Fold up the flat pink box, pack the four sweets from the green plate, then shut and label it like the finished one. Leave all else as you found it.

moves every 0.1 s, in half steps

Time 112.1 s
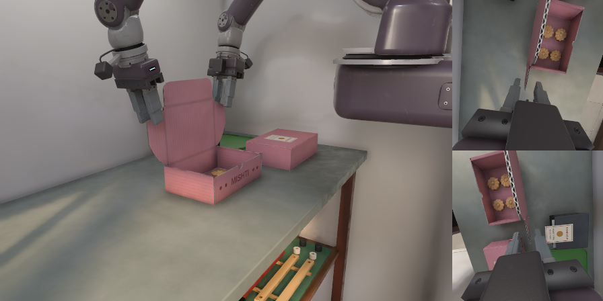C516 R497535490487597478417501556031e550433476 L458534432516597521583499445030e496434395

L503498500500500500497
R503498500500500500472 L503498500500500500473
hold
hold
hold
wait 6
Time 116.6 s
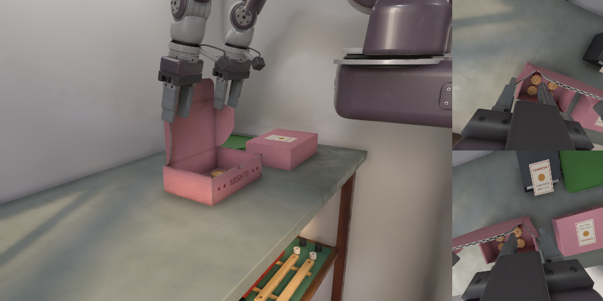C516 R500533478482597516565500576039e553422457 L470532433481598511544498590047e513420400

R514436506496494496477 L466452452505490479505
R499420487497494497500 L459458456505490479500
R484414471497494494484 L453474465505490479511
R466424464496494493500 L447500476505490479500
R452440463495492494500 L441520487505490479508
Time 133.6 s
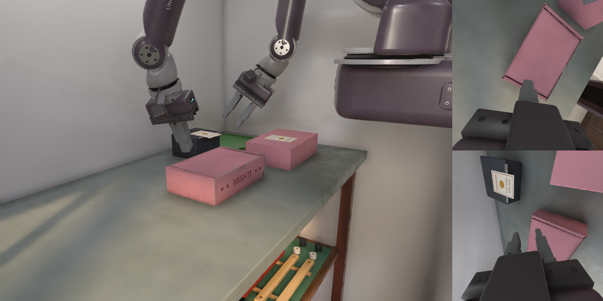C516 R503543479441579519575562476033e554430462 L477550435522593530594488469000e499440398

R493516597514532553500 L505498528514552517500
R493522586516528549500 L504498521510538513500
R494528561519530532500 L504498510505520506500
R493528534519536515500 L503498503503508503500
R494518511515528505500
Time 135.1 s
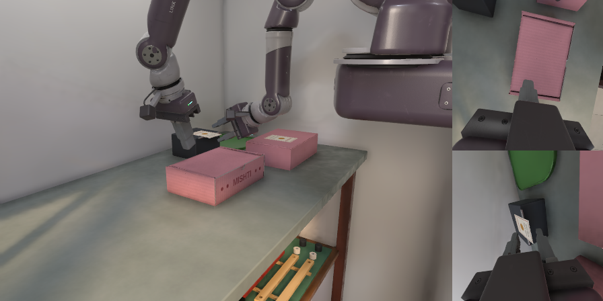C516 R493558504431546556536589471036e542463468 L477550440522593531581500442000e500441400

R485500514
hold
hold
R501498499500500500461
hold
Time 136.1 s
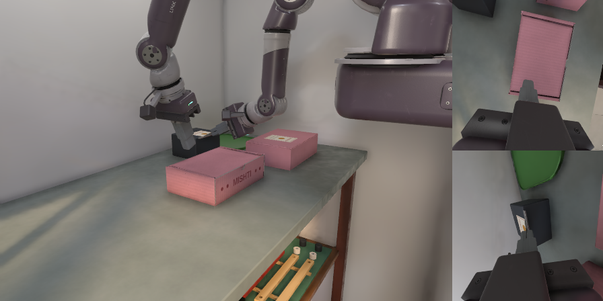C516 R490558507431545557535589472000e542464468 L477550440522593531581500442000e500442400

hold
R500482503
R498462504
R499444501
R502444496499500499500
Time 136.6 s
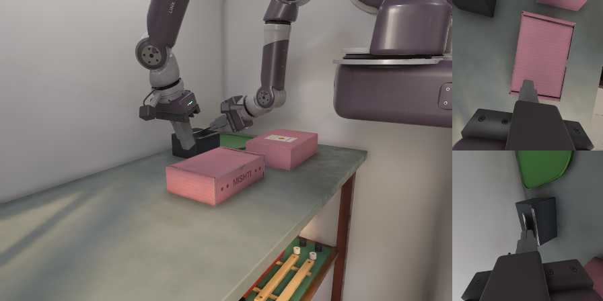C516 R490552507431546557535589471000e543457468 L477550440522593530581500442000e500441400

R506446486497500497500
R513450473496500496500
R527456450495498494500
R542464425493496490500
R544474404490496487500
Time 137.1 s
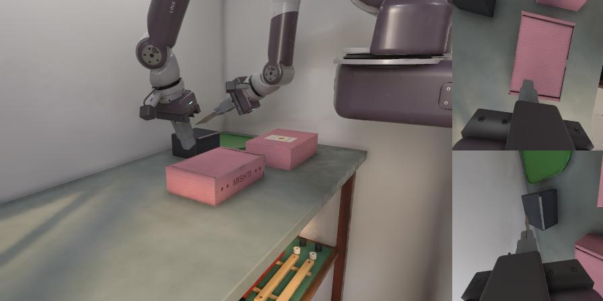C516 R495540497433552554540586468000e548442461 L477550440522593530581500442000e500441400

R540484391489496486500
R529494382489496486500
R515502382490496487500
R503514381489496488500
R500524387489496488500
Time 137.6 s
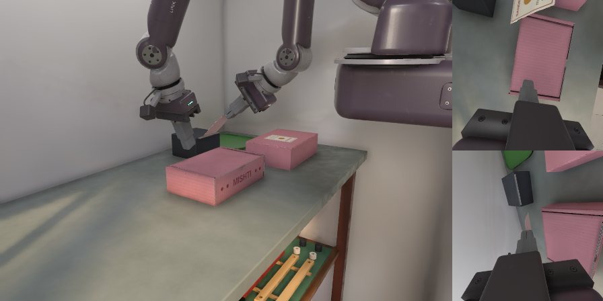C516 R501539467438564546551577462000e550433440 L477550440522593530581500442000e500441400

R498524411490496490500
R499522435493496493500
R500512465496498496500
hold
hold
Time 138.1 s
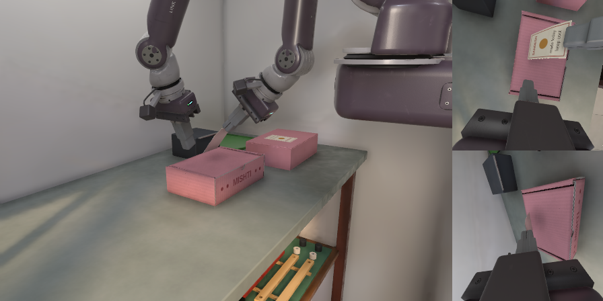C516 R501543453441569542556572460000e549435431 L477550440522593531581500442000e500441400

hold
hold
R506512500
R508524500
R508530500
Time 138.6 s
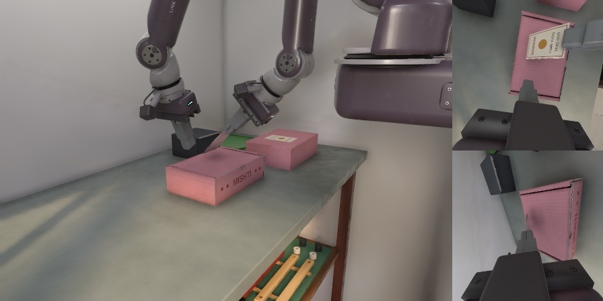C516 R501546453442569542557572460000e548437431 L477550440522593531581500442000e500441400

R507528496 L506498503
R510534493 L515500519
R513538493 L530504538
R513538493 L544506558
R511532495 L550508568
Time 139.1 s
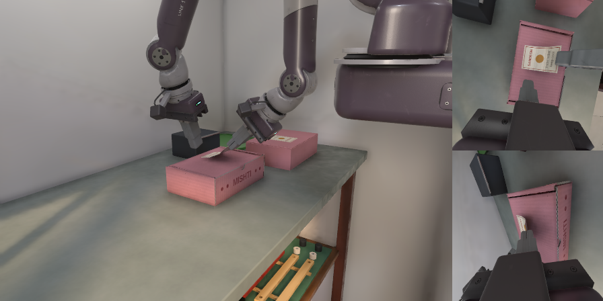C516 R503555452441569542556572460000e545446428 L482551447522593530581500442000e503442405

R510524496 L550514568500500500500
R506514497e499510499 L545522556e516520543
L533530541
L518532522
L508528509
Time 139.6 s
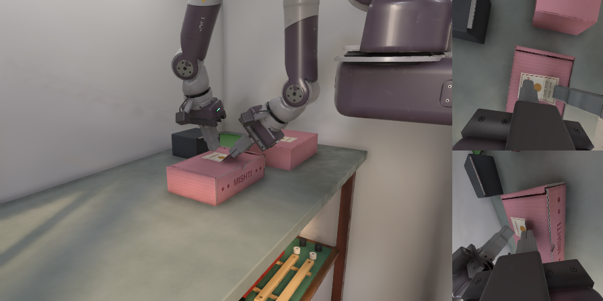C516 R504559451441569542556572460000e544450427 L491558460522593530581500442000e507448414

L504518502
L501508499
L501502499
hold
hold
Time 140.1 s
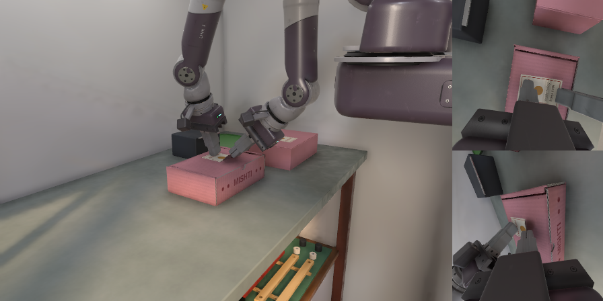C516 R504559451441569542556572460000e544450427 L492561461522593530581500442000e506450415

hold
L503502500
hold
hold
R501498499499500501510
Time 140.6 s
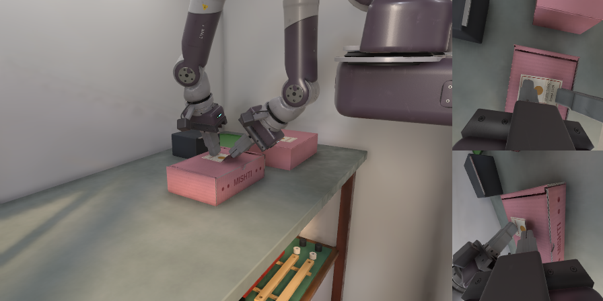C516 R504559451441569542557572460000e544450427 L492561461522593530581500442000e506450415

R501496499
hold
hold
hold
R504496499500500500505
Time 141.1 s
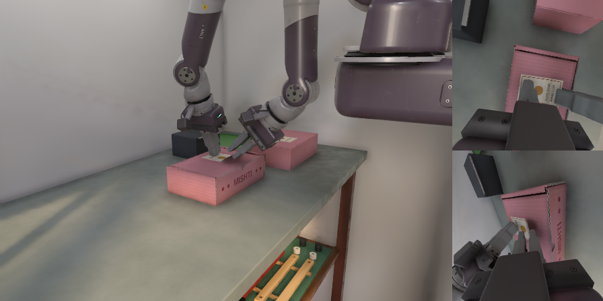C516 R504559451441569542556572460011e544449427 L492561461522593530581500442000e507450415

R514486495
R526474492500500500506
R537464501
R546458520500500500511 L501500499
R555452544 L504488499
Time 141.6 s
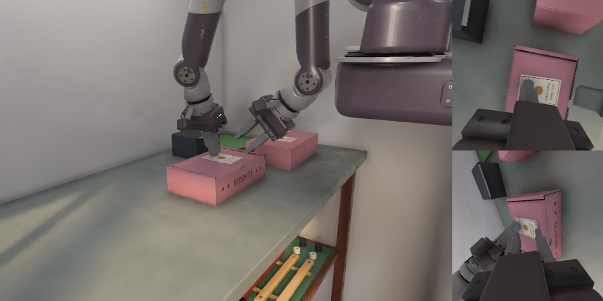C516 R511552451441569542556572460033e549442427 L492561461522593530581500442000e506450415

R559452565500502500509 L509474495
R554458584 L523474484
R548468595501500499510 L538488473
R544472599 L532506478
R541474593501502501505 L514518489
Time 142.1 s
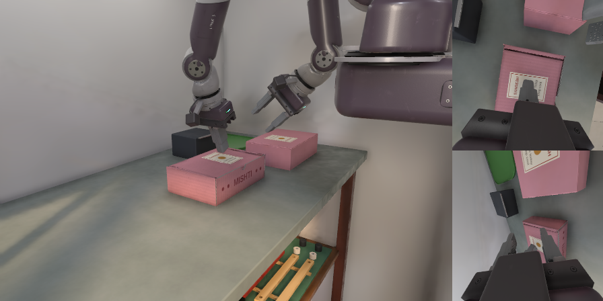C516 R524542473441570541557572460052e556432449 L497558457521593531581500442000e510445413

R533480576 L506522495
R524486554 L503518497
R513490529
L501500499
R500498500501500499500 L504486496
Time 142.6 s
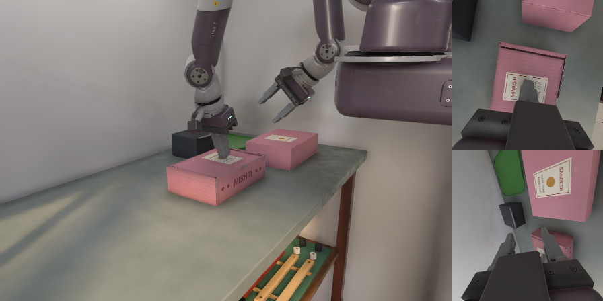C516 R529538486441569542556572459057e562429461 L498561456522593530581500442000e509448413

L509472492
R501498499 L523474481
L538488473
L530506477
L516518488
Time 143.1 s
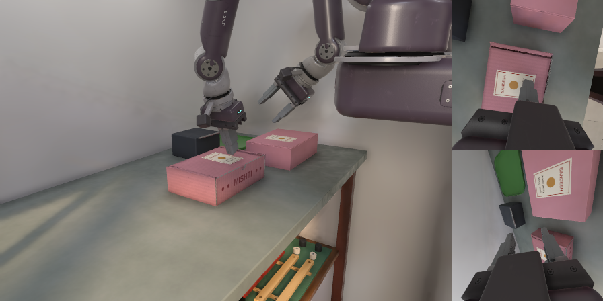C516 R529538486442570542557572460057e562429461 L503557453521593531581500442000e513443411

L504522496
L501518499
L501508499
hold
hold
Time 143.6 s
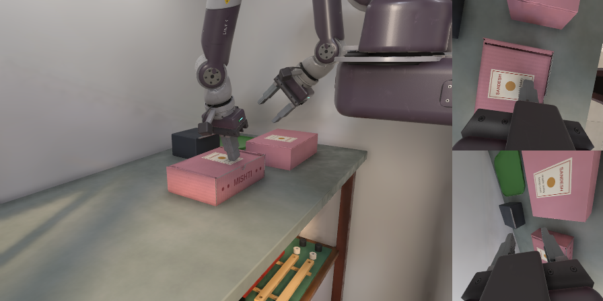C516 R529538486442570542557572460057e562429461 L504561452522593530581500442000e512446411

hold
hold
hold
R501498499500500500513 L499478493500500500510
R501498499500500500525 L491456484500500500522
L471444461
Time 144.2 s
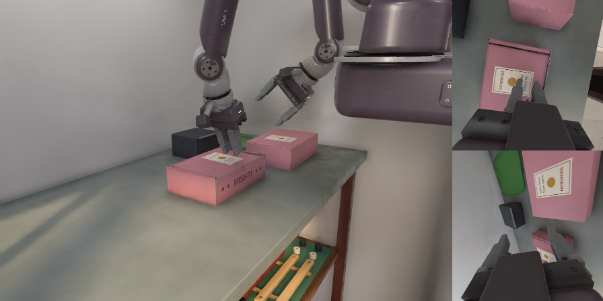C516 R529538486442570542557572460082e562429461 L502556450522593531581500442022e513442409

R503498497500500500513 L455448438500500500520
L444454421
L439462415499500499521
Re486502502 L436466412
L437466413500500500521
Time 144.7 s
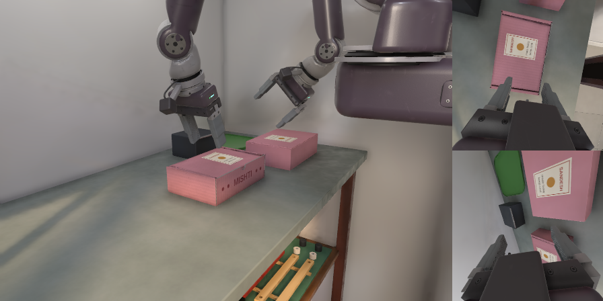C516 R529538486442570542557572460094e562429462 L487545429522593531581500442077e506433395

L437464413
L441466418497500500510
L452472432
L466480450
L481490471
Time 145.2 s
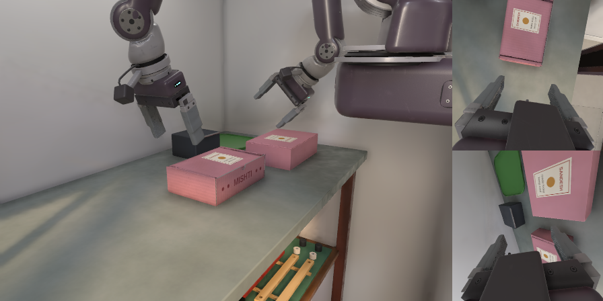C516 R529538486442570542557572460094e562429462 L475538411522593531582500442094e502429382

hold
hold
hold
hold
hold
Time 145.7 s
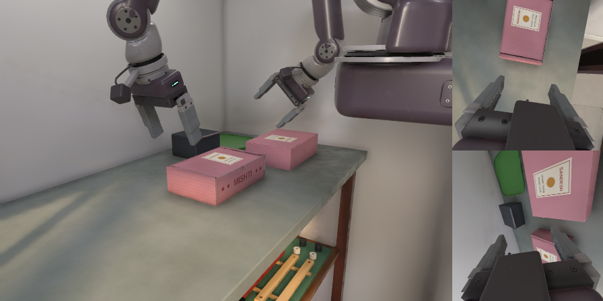C516 R529538486442570542557572460094e562429462 L475538411522593530582499442094e501429381

hold
hold
hold
hold
hold
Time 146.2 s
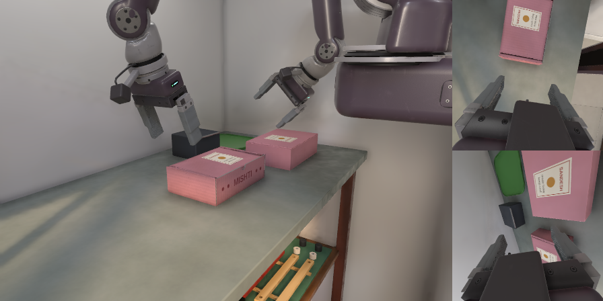C516 R529538486442570542557572460094e562429462 L475538411522593530582499442094e501429381

done
